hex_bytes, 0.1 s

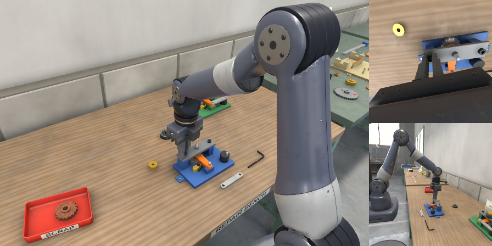R 28 563 608, 0 100 0, 68 0 73, 11. Base. Camera 641, 3 59 80, 100 -5 0

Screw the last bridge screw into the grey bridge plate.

7FA8008007FE7FF59BC2B800800800
